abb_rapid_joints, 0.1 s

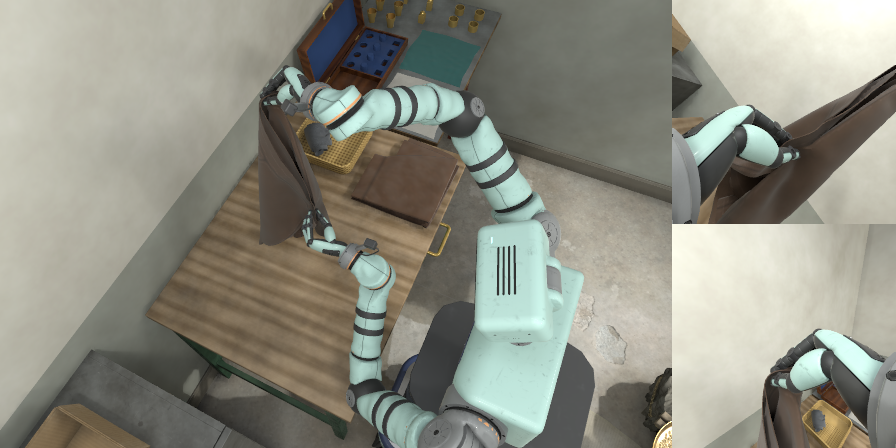R joints 132 49 -76 71 91 -108 151, 606 -140 1492, 77 23 -59, 45 -85 26, 0, tips 9 30 105, 18 39 104, 3 42 107. L joints 46 -2 -42 107 -25 -77 170, 516 -97 1186, 67 -71 21, -72 -69 0, 0, tips 14 -30 105, 19 -43 106, 6 -42 105. Torso joints 277. Base. Camera 162 379 2148, 26 -43 -86, -89 -45 -5
T_ROB_R: MoveAbsJ [132.0,49.4,-76.0,70.9,91.2,-108.4,150.6], vmax, fine, tool0;
T_ROB_R: g_MoveTo 0.0;
T_ROB_R: Set_thumb [9.2,30.0,104.8];
T_ROB_R: Set_index [17.6,39.0,104.4];
T_ROB_R: Set_middle [3.1,41.7,106.7];
T_ROB_L: MoveAbsJ [45.7,-1.7,-42.3,106.9,-24.6,-77.0,169.7], vmax, fine, tool0;
T_ROB_L: g_MoveTo 0.0;
T_ROB_L: Set_thumb [14.5,-30.4,105.0];
T_ROB_L: Set_index [18.5,-43.2,105.7];
T_ROB_L: Set_middle [5.9,-41.9,105.3];
Set_torso [277.4];
Set_base [0.0,0.0,0.0];

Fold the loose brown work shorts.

T_ROB_R: MoveAbsJ [132.0,49.4,-76.0,70.9,91.2,-108.4,150.7], vmax, fine, tool0;
T_ROB_R: Set_thumb [17.5,65.2,86.3];
T_ROB_R: Set_index [14.7,18.5,92.3];
T_ROB_R: Set_middle [4.9,27.1,98.5];
T_ROB_L: MoveAbsJ [45.7,-1.7,-42.3,107.0,-24.5,-77.0,169.7], vmax, fine, tool0;
T_ROB_L: g_MoveTo 23.2;
T_ROB_L: Set_thumb [12.5,-19.4,105.0];
T_ROB_L: Set_index [17.5,-59.2,105.7];
T_ROB_L: Set_middle [3.9,-56.9,105.3];
